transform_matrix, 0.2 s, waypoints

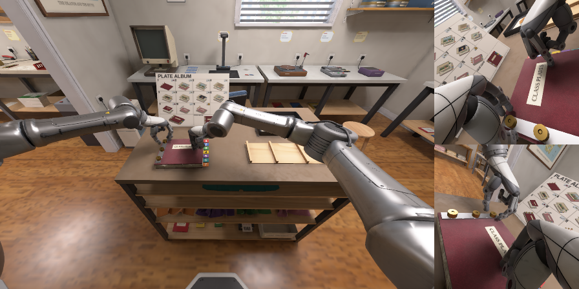R 634 108 43, 0 18 -98, 76 63 12, 0, tips 22 48 87, 18 55 135, 7 47 80, -11 44 72. L 687 264 52, -1 0 -100, -73 68 1, 34, tips 15 -26 134, 26 -75 135, 6 -76 135, -11 -45 65. Base. Head 0 42. Camera 137 1 515, 74 0 -67, 0 -100 0
right matrix: -0.646 0.763 0.002 0.634 0.750 0.635 0.185 0.108 0.139 0.121 -0.983 0.043; gripper: 0.000; thumb: 0.022 0.048 0.087; index: 0.018 0.055 0.135; middle: 0.007 0.047 0.080; ring: -0.011 0.044 0.072
left matrix: -0.683 -0.730 -0.008 0.687 -0.730 0.683 0.001 0.264 0.004 0.006 -1.000 0.052; gripper: 0.034; thumb: 0.015 -0.026 0.134; index: 0.026 -0.075 0.135; middle: 0.006 -0.076 0.135; ring: -0.011 -0.045 0.065
base: 0.000 0.000 0.000
head: 0.001 0.732

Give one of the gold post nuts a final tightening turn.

right matrix: -0.644 0.765 -0.004 0.634 0.752 0.634 0.179 0.108 0.140 0.113 -0.984 0.036; index: 0.016 0.065 0.137; middle: 0.006 0.047 0.080; ring: -0.011 0.043 0.072
left matrix: -0.440 -0.898 0.000 0.688 -0.898 0.440 0.000 0.264 0.000 0.000 -1.000 0.052; thumb: 0.015 -0.025 0.134; index: 0.025 -0.075 0.135; middle: 0.007 -0.076 0.136; ring: -0.011 -0.044 0.070
head: 0.003 0.733
